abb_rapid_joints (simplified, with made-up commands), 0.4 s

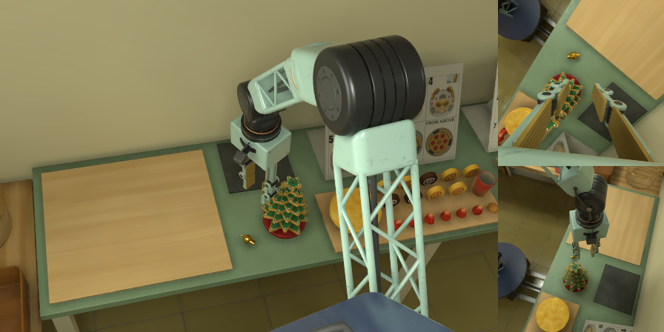R joints -5 33 110 -6 37 70, 733 42 160, 0 -6 -100, 87 50 -3, 52. Torso joints 148. Base. Camera -92 374 1424, 57 -21 -80, -24 -97 8
MoveAbsJ [-5.1,32.8,110.5,-6.0,37.3,70.0], v10, fine, tool0;
g_MoveTo 51.5;
Set_torso [147.8];
Set_base [0.0,0.0,0.0];

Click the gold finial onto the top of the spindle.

MoveAbsJ [-6.1,33.6,111.9,-6.7,36.3,89.6], v60, fine, tool0;
Set_base [-0.1,0.0,0.0];
